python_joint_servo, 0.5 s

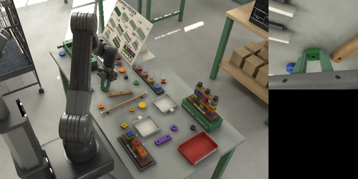R joints -53 52 85 11 62 22, 346 341 15, -31 -15 -94, 42 -91 0, 26. Torso joints 464. Base. Camera -89 -707 1143, 37 60 -71, 86 -51 1
arm.servo_j([-0.933, 0.904, 1.478, 0.187, 1.077, 0.381])
arm.gripper.move(0.026)
torso.move(0.464)
base.move(0.000, 0.000, 0.000)

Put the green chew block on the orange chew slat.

arm.servo_j([-0.929, 0.863, 1.485, 0.185, 1.112, 0.391])
arm.gripper.move(0.000)
